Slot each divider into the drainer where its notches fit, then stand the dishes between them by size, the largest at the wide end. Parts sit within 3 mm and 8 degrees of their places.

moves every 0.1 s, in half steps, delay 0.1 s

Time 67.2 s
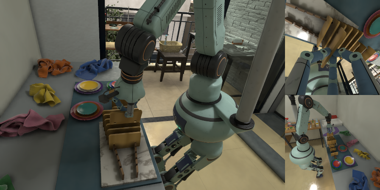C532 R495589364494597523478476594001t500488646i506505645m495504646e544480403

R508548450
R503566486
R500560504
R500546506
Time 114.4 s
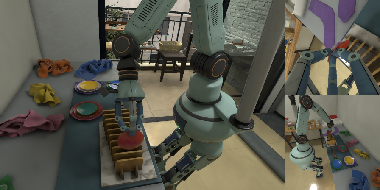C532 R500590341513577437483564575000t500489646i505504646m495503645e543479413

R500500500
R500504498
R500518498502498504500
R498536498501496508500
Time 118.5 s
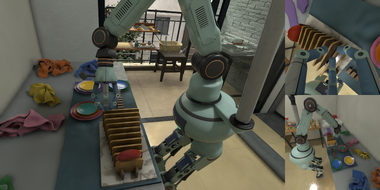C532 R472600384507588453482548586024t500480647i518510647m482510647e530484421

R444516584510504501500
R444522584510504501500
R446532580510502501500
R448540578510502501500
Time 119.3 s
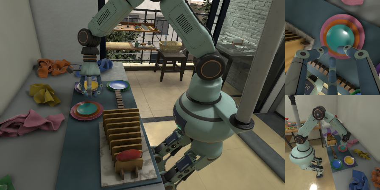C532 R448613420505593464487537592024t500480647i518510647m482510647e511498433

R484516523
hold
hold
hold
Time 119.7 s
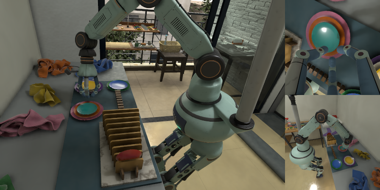C532 R444617426505594466488534593024t500480647i518510647m482510647e508503435

R498520500
R496538498
R497536490
R499524482500500502500
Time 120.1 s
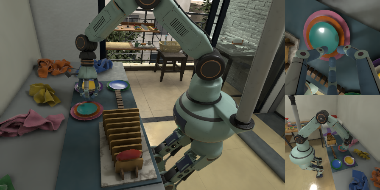C532 R444621426505594466488534593024t500480647i518510647m482510647e506505435

R504518476
R504514474
R504512472m500501500
R504508470
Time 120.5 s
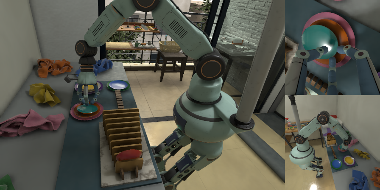C532 R444625421504594466487534593024t500480647i518510647m483509646e504506433

R504502470
R504500472
R501500482m499501501
R500498498
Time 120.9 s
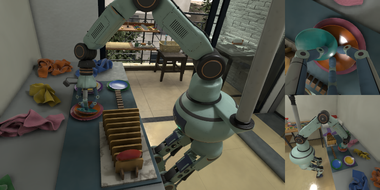C532 R445626415504594466487534593024t500480647i518510647m483510646e505506430

R500494504
R500488504
R500480502
R500474502
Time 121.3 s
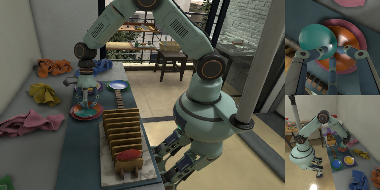C532 R445625415504594466487534593024t500480647i518510647m482510647e505505430

R500482502
hold
hold
R501492486516500501500
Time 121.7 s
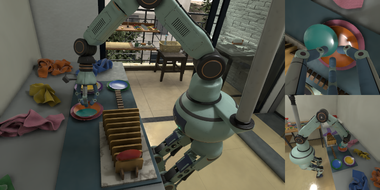C532 R445621415504594466487534593024t500480647i518510647m482510647e507503430

R504484472532500502500
R507480464540498505500
R504482466540498505500
R502482470538500505500
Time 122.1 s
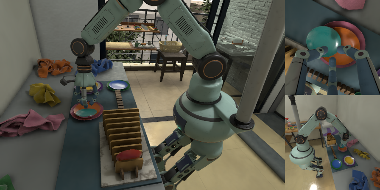C532 R446619411502599485487515598024t500480647i518510647m482510647e510499423

R502484472538500505500
R504486470538500505500
R504488468538500505500
R505490462538500505500
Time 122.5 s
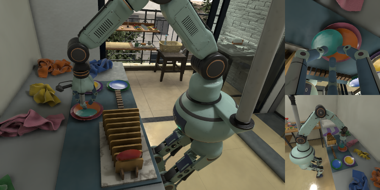C532 R447615405499599513486487598024t500480647i518510647m482510647e513498413

R505490456540500505500
R505492456540500505500
R505500460538500505500m500499500
R505506464538500505500
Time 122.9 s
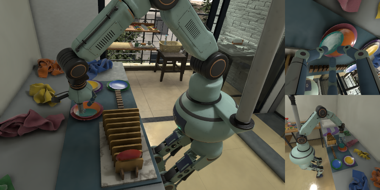C532 R448613397495591541487458590024t500480647i518510647m482510647e513502401

R504512466534500504500
R504528476524500502500
R503538490514500501500
R500528498
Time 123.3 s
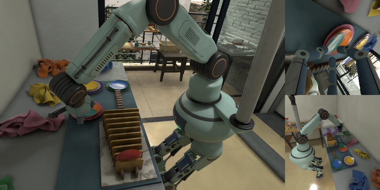C532 R449615391493578562489438578024t500480647i518510647m482510647e510512391

hold
R500502502500500500500
hold
hold
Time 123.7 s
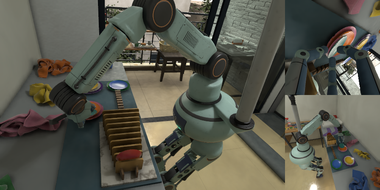C532 R449619391492577564489436576024t500480647i518510647m482510647e509515389

R503508508
R505516516
R503518520
R501516516t500505500i496498500m505497500
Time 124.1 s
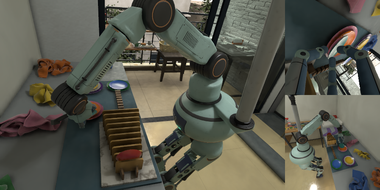C532 R449621392492576564489436576024t500480647i518510647m482510647e508515389

R499512510
R500508506t500505500i496498500m506497500
Rt500505500i495497500m506497499
Rt500505500m506497499
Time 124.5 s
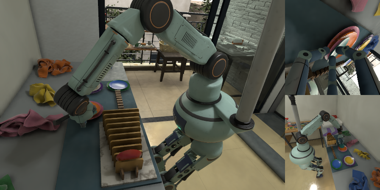C532 R449624395492577564489436576015t500485647i514508647m487507647e507516390

Rt500505500i495497500m505497500
Rt500500499i495497500m505497500
Rt500499499i495497499m505496499
Ri495497499
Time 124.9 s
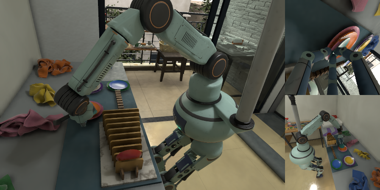C532 R449624395492577564489436576006t500488647i509506647m492505648e507516390

Rt500506498i495497497m506496496
Rt500512495i488493492m513492491
Rt500518491i481489486m520488485
Rt500518490i480489485m521488484
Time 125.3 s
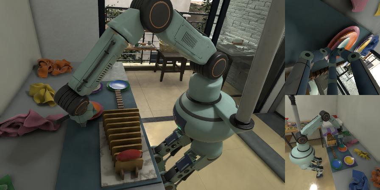C532 R449624395492577564489436576001t500488647i507503646m494503647e507516390

hold
hold
R500480500
R502458498498500500500
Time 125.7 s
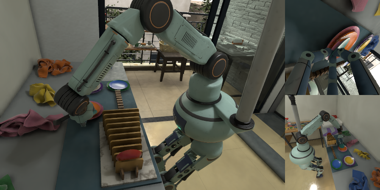C532 R449624395492577564489436576000t500490646i506504646m495504646e507516390

R511440491488500499500
R517428483478498496500
R526424478470498494500
R530424476464498493500
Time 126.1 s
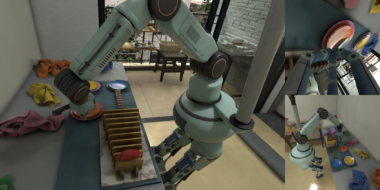C532 R451614393492580559488440580000t500490646i506504646m495504646e513506394

R530426474462500493500
R530428472462500493500
R532434470463498491500
R534440468461498491500
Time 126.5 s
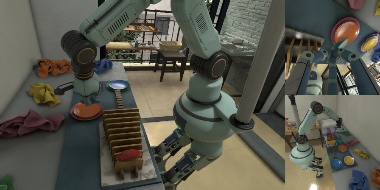C532 R458596386496594533485467593000t500490646i506504646m495504646e525491403

R539454465460498493500
R543464459462498493500
R547476455463500491500
R550486452461500491500
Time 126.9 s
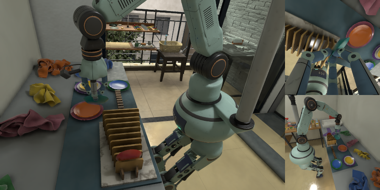C532 R467585378501600504482496598000t500490646i506504646m495504646e535482411

R554498450460498493500
R558506446462498493500
R560510444461498491500
R560512442461498491500
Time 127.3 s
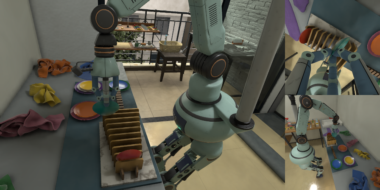C532 R479584366506597476481525595000t500490646i506504646m495504646e542479415

R560512442460498493500
R558512446462498493500
R552510452466498494500
R541508459472498494500
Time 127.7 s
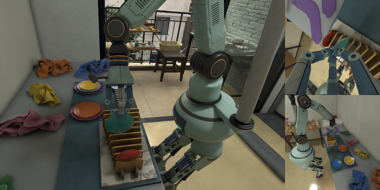C532 R490585355511588453481548586000t500490646i506504646m495504646e545477416

R526506476482500497500
hold
hold
hold
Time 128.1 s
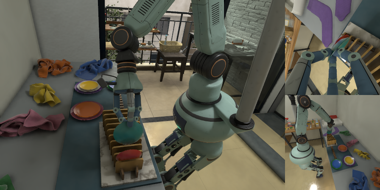C532 R498587347513578439483562576000t500490646i506504646m495504646e545477416

hold
hold
R502500500
hold
hold
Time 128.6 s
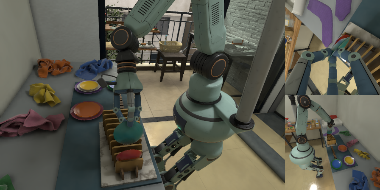C532 R498587347513578439483563576000t500490646i506504646m495504646e545477416

hold
R500510498508498501500
R500522494516496501500
R500530494516496501500
R500536496512498501500
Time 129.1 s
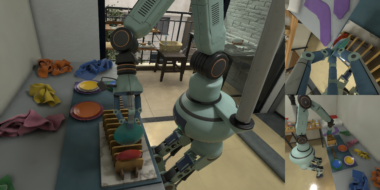C532 R498589347514582444481558579000t500490646i506504646m495504646e544478414

R500540500
R500542500502500500500
R500536496506500502500
R503530490510500503500
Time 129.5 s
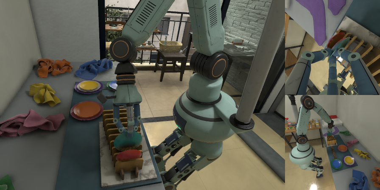C532 R498596347514585449480553582000t500490646i506504646m495504646e539481411

R503522492508500503500
R500518498504500500500
R500510500502500500500
R500504500
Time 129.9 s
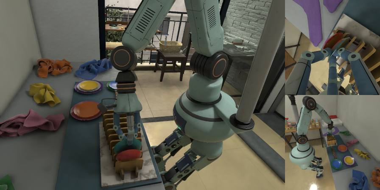C532 R499603345513587453480548585000t500490646i506504646m495504646e537482408

hold
hold
Rt500512494i485491490m516490489
R500500498t500504498i495497497m506496497
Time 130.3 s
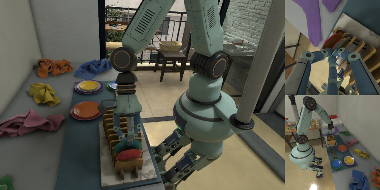C532 R499604345513588454479548585000t500490646i506504646m495504646e537483408

Rt500499500i501501500m499501500
Rt500497500i503502500m497502500
Rt500496499i504502499m496502499
R500498502t500490500i509504500m490505500
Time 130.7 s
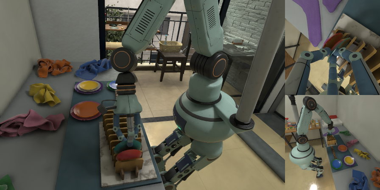C532 R499604345513588454479548585005t500487647i508506646m493506647e537483407

R498492506i509504500m490505500
R497484510t500496501
R497472514t500501500i503502501m496501500
R497464516
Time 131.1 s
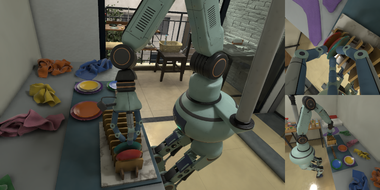C532 R498602346513588454479548585023t500478647i516509646m484510646e538482409

R497476510t500501500
R500492502
hold
hold
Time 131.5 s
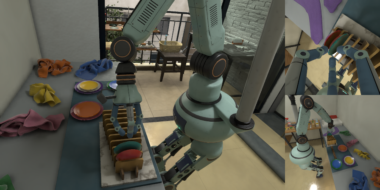C532 R498597348513588454479548585024t500480647i517510647m483510646e541480411

R488500525
R474500550502500500500
R463502573
R455504587504498500500
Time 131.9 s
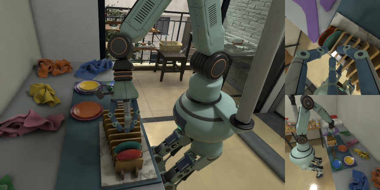C532 R495597354513588454479548585024t500480647i517510647m483510646e540480413

R453506595
R455508595504498502500
R455512595504498502500
R453514593
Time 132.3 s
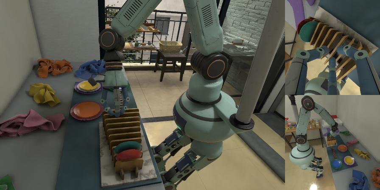C532 R484599376513589456478546586024t500480647i517510647m482510646e536481418

R453516593504500500500
R453516593506498500500
R453516593506498502500
R453516593
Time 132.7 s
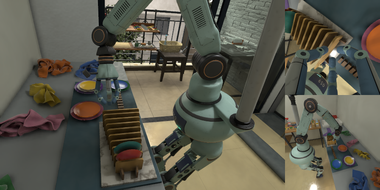C532 R473602397513590458477544587024t500480647i517510647m482510646e529484423

R453516593504500502500
R453518593506498500500
R453518593
R453516593504498502500
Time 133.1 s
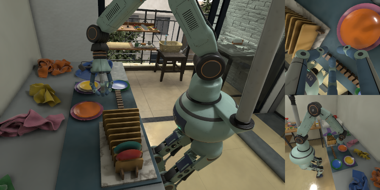C532 R463606417512591461475541588024t500480647i517510647m482510646e521490431

R453516595
R455516593504500502500
R453516593504500502500
R453516593504498502500
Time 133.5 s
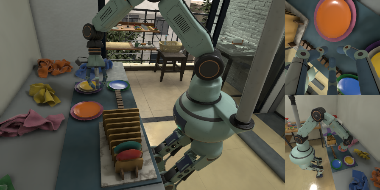C532 R452609438511592462474539588024t500480647i517510647m482510646e513498440

R453518593504498500500
R453518595504498500500
R453516593504500502500
R453516593504500502500
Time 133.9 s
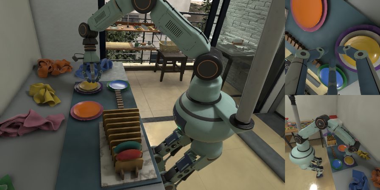C532 R442613459512593464473537589024t500480647i517510647m482510646e505510450

R453516589504500502500
R458516583504498502500
R467512566
R477508544504500502500
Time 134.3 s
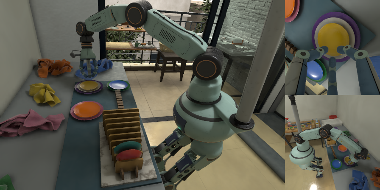C532 R432616478511594466472535589024t500480647i517510647m482510646e499526461

R488502521
hold
hold
hold
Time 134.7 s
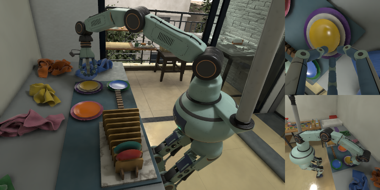C532 R430617482510594468472534590024t500480647i517510647m482510646e498532464

hold
hold
R498500500
hold
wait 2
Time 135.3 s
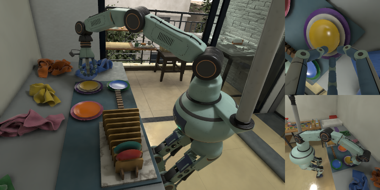C532 R430617482510594468472534590024t500480647i517510647m482510646e498532464

R496520498
R494540498
R499538492
R505526484
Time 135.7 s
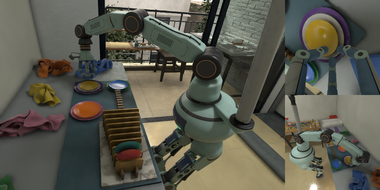C532 R429621482510594468472534590024t500480647i517510647m482510646e497535465

R508516477
R508512473
R508512471
R508508471m499502501
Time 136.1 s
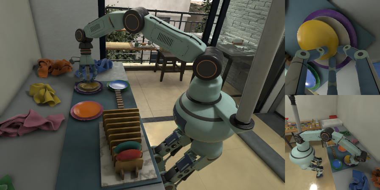C532 R431626476510594468472534590023t500480647i517510647m483509646e496533462

R510504469
R510500471
Rm499501501
R500498498498500500500
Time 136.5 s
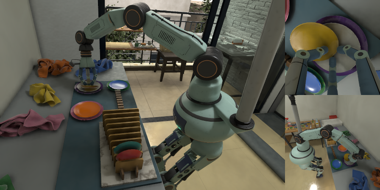C532 R432626471510594468472534590023t500480647i517510647m483510646e497528459

R498494504
R500488504m499501501
R500478502m500499500
R500474500m500499500
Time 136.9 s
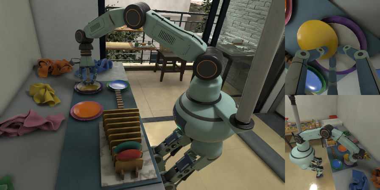C532 R432624471510594467472534589024t500480647i517510647m482511647e497528459

R500484500
hold
hold
R505492486516500505500
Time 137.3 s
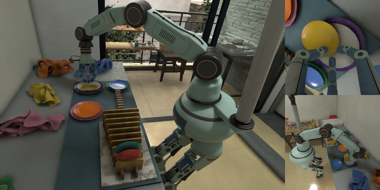C532 R432621471510594467472534590024t500480647i517510647m482510647e498526458

R510486471531500510500
R511482463537498511500
R511484465537500511500
R510486469537500511500
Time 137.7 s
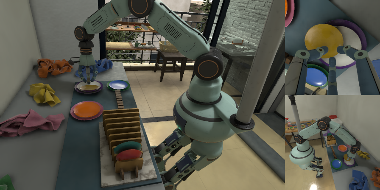C532 R434619465504599488470512595024t500480647i517510647m482510647e502514449

R510488469537500511500
R510488467535500511500
R510490467535500511500
R513490461537500511500
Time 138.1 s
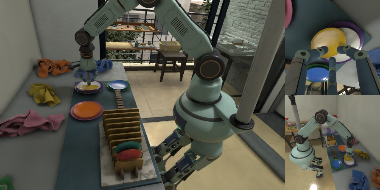C532 R436616459495599516470483594024t500480647i517510647m482510647e508503437

R513490455537500511500
R513494455537500511500
R513500461535500511500
R511502465535500511500
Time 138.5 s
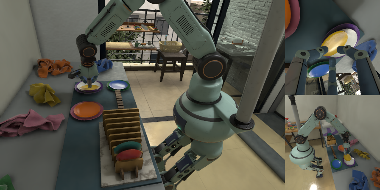C532 R439615452488591539472459587024t500480647i517510647m482510647e511499426

R508506467535500511500
R504520478525500508500
R503534488514500505500
R502526496
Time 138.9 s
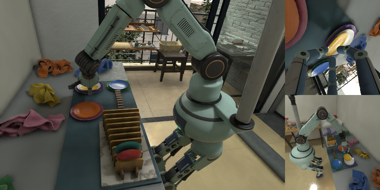C532 R441617445481577560476437574024t500480647i517510647m482510647e509501417

hold
R500500500500500500500
hold
R500500502
R499506510
